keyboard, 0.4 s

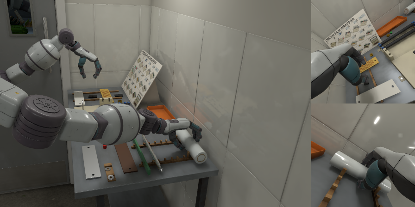R 178 633 1074, 49 86 15, 82 -51 25, 55, tips 22 20 153, 34 96 155, 9 96 155. L -362 506 1575, 0 100 0, -95 0 -30, 41, tips 21 -28 153, 33 -89 154, 9 -89 154. Base. Camera 1476, 2 39 92, 100 -5 0

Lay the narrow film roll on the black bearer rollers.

R> x20 thumb 1 19 -3 index -1 -9 -1 middle -1 -8 -2 L> x1
